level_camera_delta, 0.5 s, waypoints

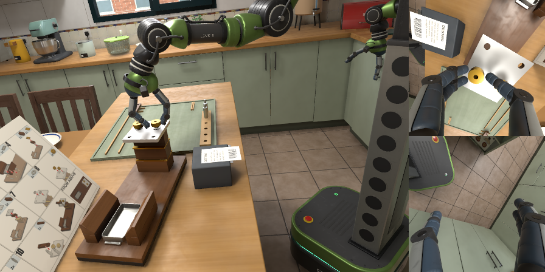R 685 431 1313, -25 91 34, -54 -42 73, 126, tips 0 -75 146, 12 74 147, -12 74 147. L -183 334 746, 12 99 2, -97 12 -20, 31, tips 0 25 145, 12 -23 147, -12 -23 147. Base. Camera 1386, -5 47 88, 99 11 0

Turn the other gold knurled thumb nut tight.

R500500500500500500500i500500500m500500500 L500501500500508500490t500495500i500505500m500505500 B500500500
